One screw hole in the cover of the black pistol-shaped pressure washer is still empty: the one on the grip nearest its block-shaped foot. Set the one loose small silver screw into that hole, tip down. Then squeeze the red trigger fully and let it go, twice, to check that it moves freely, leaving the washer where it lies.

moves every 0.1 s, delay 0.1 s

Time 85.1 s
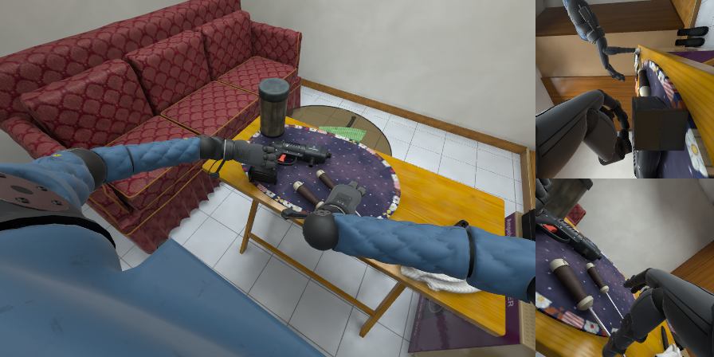C550 R549630333531592523549463579096t517487622i529606623m506607625r482607621e585564265 L504632381568551552428534560000t517463608i524448610m506456570r487460562e408581322

hold
hold
hold
L501499498
L500500498499500501500
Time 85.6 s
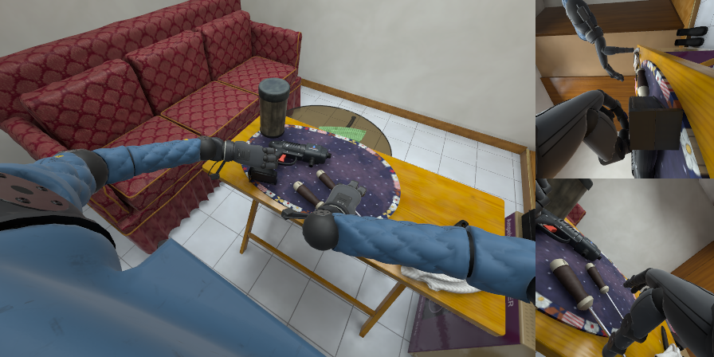C550 R549630333531592523549463579096t517487622i529606623m506607625r482607621e585564265 L504632380568552552428534560000t517463608i524448610m506456570r487460562e408581322

L500501498499500502500
L500500499499500502500
L500500498498500503500
L499500498496499505500
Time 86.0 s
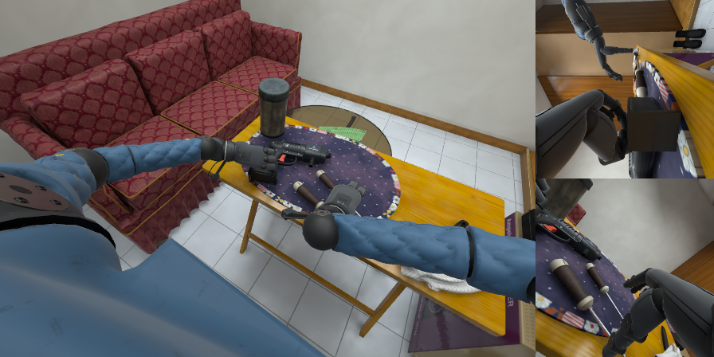C550 R549630333531592523549463579096t517487622i529606623m506607625r482607621e585564265 L504633380566555551427534559000t517463608i524448610m506456570r487460562e408580323

L500499498494498507500
L501499499491498510500
L502498499490497512500
L501498499489496513500
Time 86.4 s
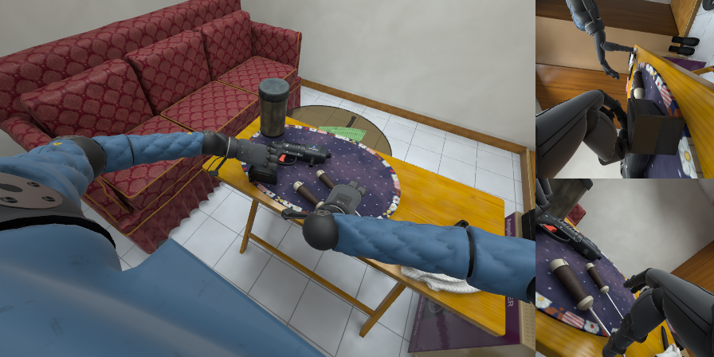C550 R549630333531592523549463579096t517487622i529606623m506607625r482607621e585564265 L504634380556569546420529552000t517463608i524449610m506456570r487460562e408573327

L501498498488496513500
L501498499488496513500
L501498499488496513500
L502498500488496513500
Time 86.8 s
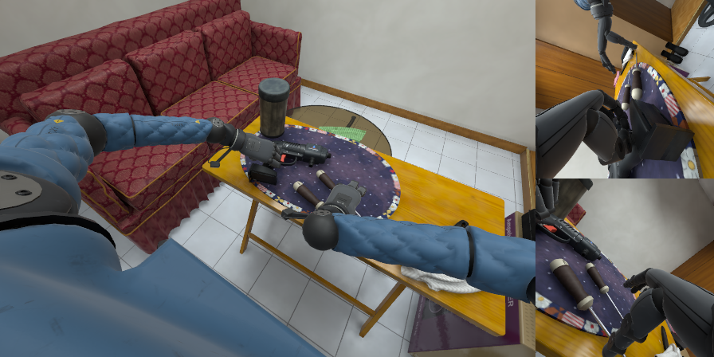C550 R549630333531592523549463579096t517487622i529606623m506607625r482607621e585564265 L504635380538586535412522543000t516463608i524449610m506456570r487460562e412564333

L502499500487496513500
L501499500488496512500
L501498500490496511500
L501498499491497509500
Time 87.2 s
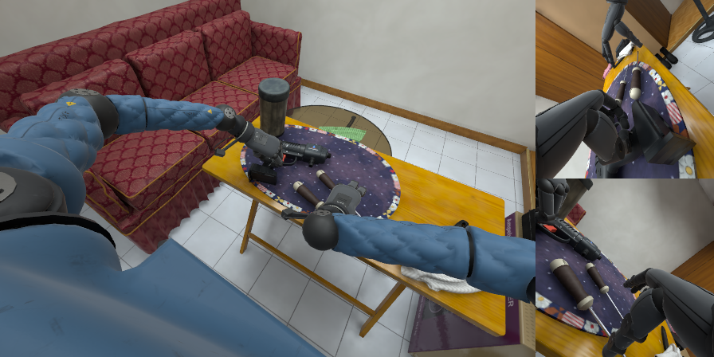C550 R549630333531592523549463579096t517487622i529606623m506607625r482607621e585564265 L504635380520596521407512534000t516463608i524448610m506456570r487460562e419559338

hold
L500499499
L500498499500500500500
hold
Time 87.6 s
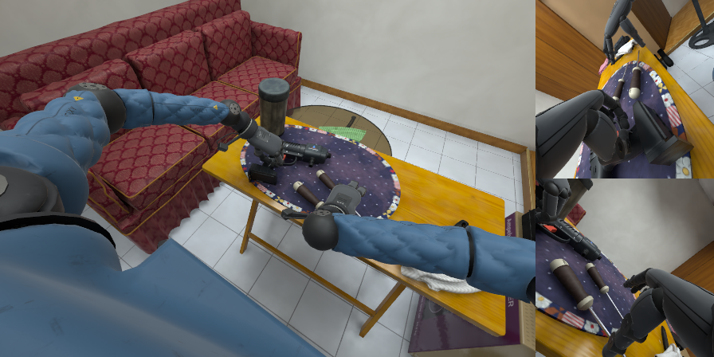C550 R549630333531592523549463579096t517487622i529606623m506607625r482607621e585564265 L504635380516597516406510533000t516463608i524448610m506456570r487460562e421558339

Lt501497499i500503498r500499500
Lt500499500i500501500r500499500
Lt500501500i500499500r500501500
Lt500502500i500498500r500501500
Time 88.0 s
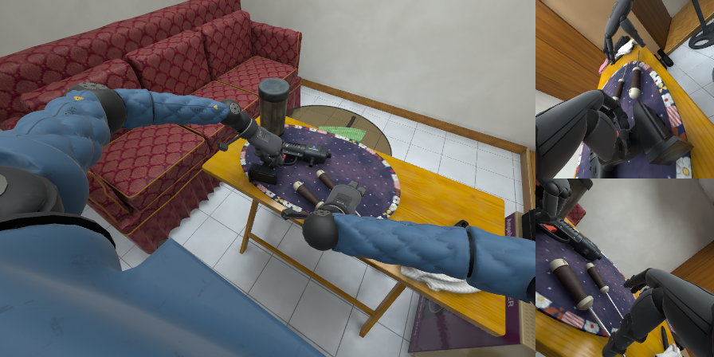C550 R549630333531592523549463579096t517487622i529606623m506607625r482607621e585564265 L504635380516597516406510533000t516463608i524448610m506456570r487460562e421558339

Lt500503500i500497500
Lt500504500i500495500m500500501r500500501
Lt501505499i501492499m500500503r500500503
Lt501502499i501494499m500500504r500500504
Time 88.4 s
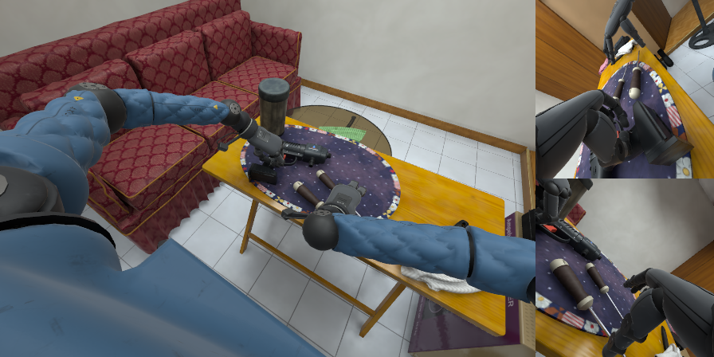C550 R549630333531592523549463579096t517487622i529606623m506607625r482607621e585564265 L504635380516597516406510533003t517468608i525441609m506456571r487460564e421558339

hold
Lm500500502r500500502
hold
L501499498m500500501
L501499497
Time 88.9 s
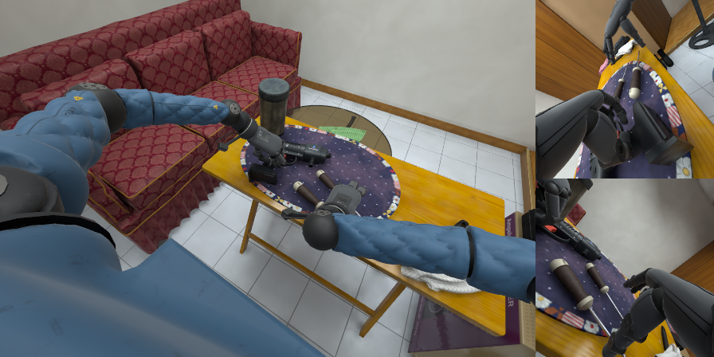C550 R549630333531592523549463579096t517487622i529606623m506607625r482607621e585564265 L504636380516597516406510533004t517468607i525439609m506456574r487460566e421558339

hold
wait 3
L500499499
hold
hold
